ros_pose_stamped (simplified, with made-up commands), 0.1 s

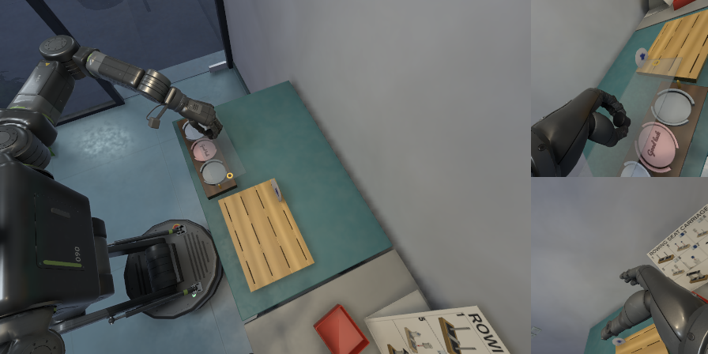R 461 -370 427, 41 90 -13, 91 -41 0, 96, tips 15 -12 123, 21 106 124, 4 106 125, -13 107 122, -28 104 102. L 457 247 138, 6 -3 -100, -86 50 -7, 16, tips 15 -32 124, 24 -64 125, 6 -62 125, -10 -43 56, -22 -42 51. Base. Camera 472 -249 840, 13 36 -92, 93 -37 -1
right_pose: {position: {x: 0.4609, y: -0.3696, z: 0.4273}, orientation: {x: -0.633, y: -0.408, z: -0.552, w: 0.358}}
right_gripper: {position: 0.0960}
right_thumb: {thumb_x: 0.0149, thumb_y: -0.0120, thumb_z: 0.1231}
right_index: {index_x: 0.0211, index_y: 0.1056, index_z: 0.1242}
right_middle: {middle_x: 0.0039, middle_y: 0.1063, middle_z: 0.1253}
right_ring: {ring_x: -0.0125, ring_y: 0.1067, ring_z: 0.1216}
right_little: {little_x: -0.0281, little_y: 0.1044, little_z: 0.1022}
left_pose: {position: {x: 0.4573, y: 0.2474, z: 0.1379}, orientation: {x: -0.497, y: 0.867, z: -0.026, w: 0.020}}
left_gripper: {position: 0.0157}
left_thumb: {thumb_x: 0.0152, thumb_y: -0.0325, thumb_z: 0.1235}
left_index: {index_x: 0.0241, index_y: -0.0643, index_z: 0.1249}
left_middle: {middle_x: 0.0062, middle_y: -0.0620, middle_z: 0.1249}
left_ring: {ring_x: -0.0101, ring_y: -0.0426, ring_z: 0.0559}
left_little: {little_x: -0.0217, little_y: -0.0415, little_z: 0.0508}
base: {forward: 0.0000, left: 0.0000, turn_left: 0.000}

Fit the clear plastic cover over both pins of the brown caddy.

right_pose: {position: {x: 0.4607, y: -0.3696, z: 0.4273}, orientation: {x: -0.633, y: -0.407, z: -0.552, w: 0.358}}
left_pose: {position: {x: 0.4213, y: 0.2538, z: 0.1182}, orientation: {x: -0.492, y: 0.870, z: -0.027, w: 0.019}}
left_gripper: {position: 0.0002}
left_thumb: {thumb_x: 0.0164, thumb_y: -0.0510, thumb_z: 0.1170}
left_index: {index_x: 0.0219, index_y: -0.0527, index_z: 0.1215}
left_middle: {middle_x: 0.0056, middle_y: -0.0526, middle_z: 0.1208}
left_ring: {ring_x: -0.0103, ring_y: -0.0425, ring_z: 0.0559}
left_little: {little_x: -0.0213, little_y: -0.0415, little_z: 0.0508}
base: {forward: -0.0001, left: -0.0001, turn_left: 0.000}
